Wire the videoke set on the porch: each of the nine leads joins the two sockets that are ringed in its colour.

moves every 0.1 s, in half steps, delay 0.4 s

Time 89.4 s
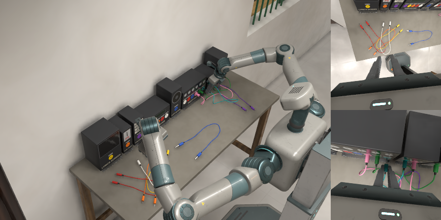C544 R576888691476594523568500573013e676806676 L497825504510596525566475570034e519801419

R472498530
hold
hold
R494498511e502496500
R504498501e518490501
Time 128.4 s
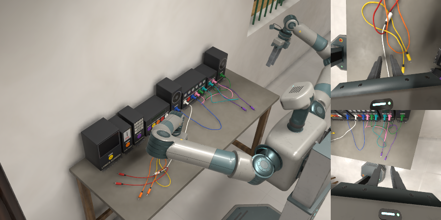C544 R658825676476596489567525570034e743804660 L518896563498600494409500542029e501792493

L500500498500500500497
hold
L498500498500500500497
hold
L498500498500498500497
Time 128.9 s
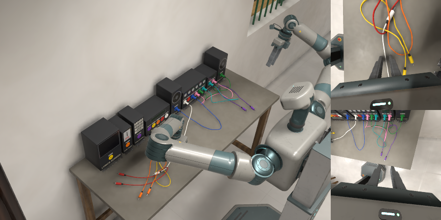C544 R658825676476596489567525570034e743804660 L518900563497600495409500541023e500796492

hold
L500500498500500500497
hold
L500500498500500500497
hold
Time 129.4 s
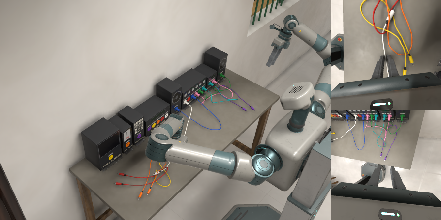C544 R658825676476596489567525570034e743804660 L518900563498600495409500541014e500796492

L500500498500500500497
hold
hold
hold
hold
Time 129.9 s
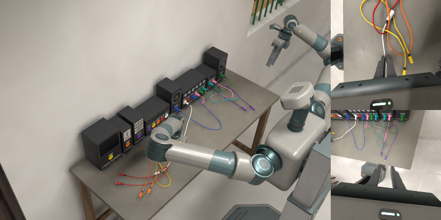C544 R658825676476596489567525570034e743804660 L518900563498600494409500540006e500796492

L500476498500500500509
L498448498
L494414499
L492392501
L489378504e516440480
L488374508500502500500e519438487
L491372517500504500500e521438498
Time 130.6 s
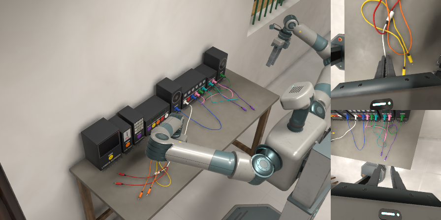C544 R658825676476596489567525570034e743804660 L518897563498600494409500541003e500794492

L495374526500508500500e523442510
L501378537500512500500
L508382546500516500500
L513386553500518500500
L517392554500520500500
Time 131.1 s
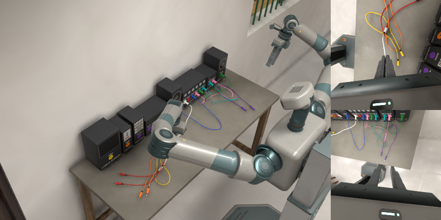C544 R658825676476596489567525570034e743804660 L516874565497600495409500541003e503783487

L516408548500516500500
L512430535500514500500e521468538
L506456521
hold
hold
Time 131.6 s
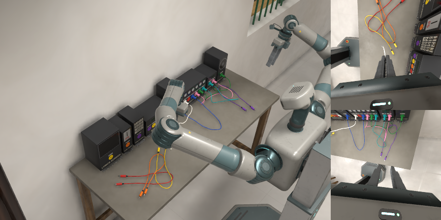C544 R658825676476596489567525570034e743804660 L517850574497600495414500551003e508773494

hold
hold
hold
hold
hold
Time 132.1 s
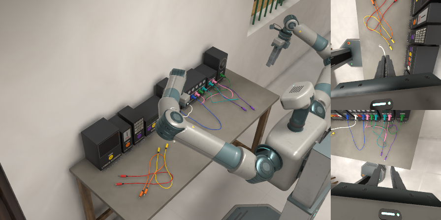C544 R658825676476596489567525570034e743804660 L518841579497600495417500556003e511768498

hold
hold
hold
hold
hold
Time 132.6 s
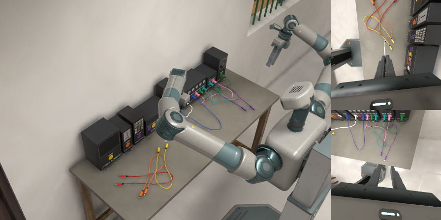C544 R658825676476596489567525570034e743804660 L518841580497600495417500556003e511768498

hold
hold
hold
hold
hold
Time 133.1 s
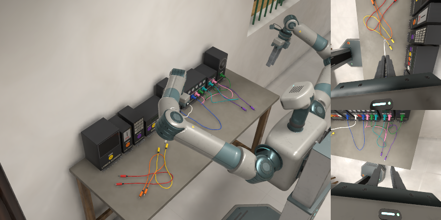C544 R658825676476596489567525570034e743804660 L518841580497600495417500556003e511768498

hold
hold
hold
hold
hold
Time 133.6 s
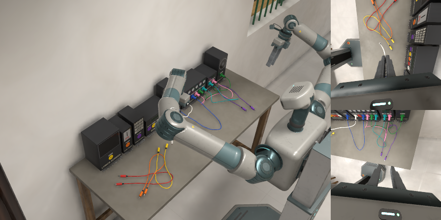C544 R658825676476596489567525570034e743804660 L518841580497600495417500556003e511768498

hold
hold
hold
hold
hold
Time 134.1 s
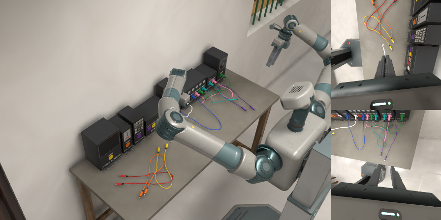C544 R658825676476596489567525570034e743804660 L518841580497600495417500556003e511768498

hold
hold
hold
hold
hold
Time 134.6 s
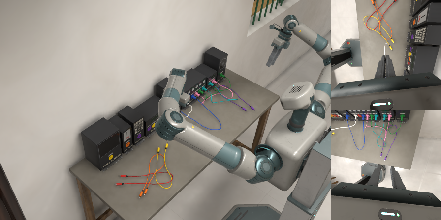C544 R658825676476596489567525570034e743804660 L518841580497600495417500556003e511768498

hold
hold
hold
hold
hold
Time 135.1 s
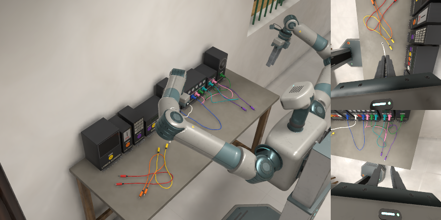C544 R658825676476596489567525570034e743804660 L518841580497600495417500556003e511768498

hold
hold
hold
L503500496
L506506501500508500500
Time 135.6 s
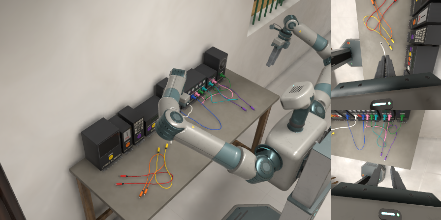C544 R658825676476596489567525570034e743804660 L518841580497600495417500556003e511768498

L513512506500518500500
L522522514500532500500
L527528519500540500500
L533532522500546500500
L535534523500550500500
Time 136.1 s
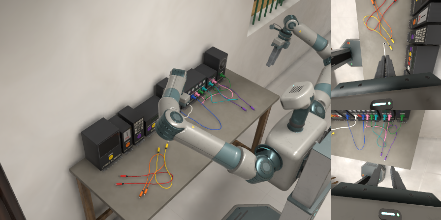C544 R658825676476596489567525570034e743804660 L519842580497600495418500557003e511769498

L536536523502550500500
L536536525502550500500e500520535
L536536525500550500500e501518537
L538536525500552500500e503520541
L540536526500552500500e501522539
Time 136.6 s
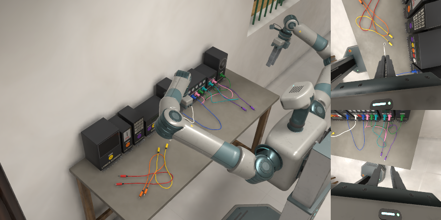C544 R658825676476596489567525570034e743804660 L524847584495600496435500576003e510772503

L543538522500550498500
L552542518500550498500
L563546509502548498500
L575550503502544500500
L582552495500540500500
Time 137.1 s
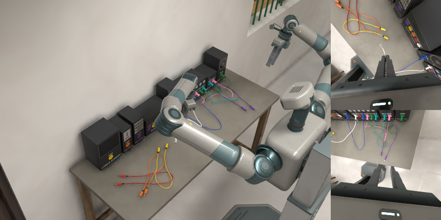C544 R658825676476596489567525570034e743804660 L531855589494600498466500594003e510776510

L583556491500532500500
L579560488500526500500e510524547
L575568487500518498500e510526547
L569572488500514498500
L563578489500510498500
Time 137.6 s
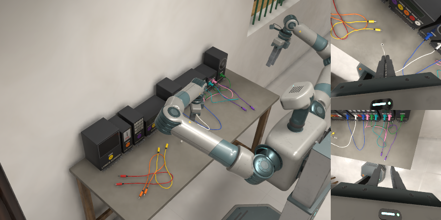C544 R658825676476596489567525570034e743804660 L544865592494600500498500600003e510781518

L555580490
L544582492500504500500
L536582492
L528576493e506546536
L519562495502500500520e505538527
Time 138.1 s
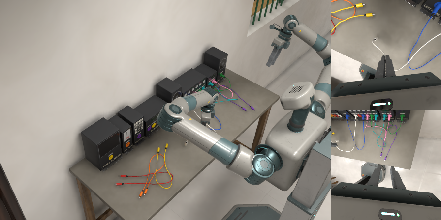C544 R658825676476596489567525570034e743804660 L559878591494600501512500599003e512786527

L513540496
hold
hold
L501498496500502500503
L500480498
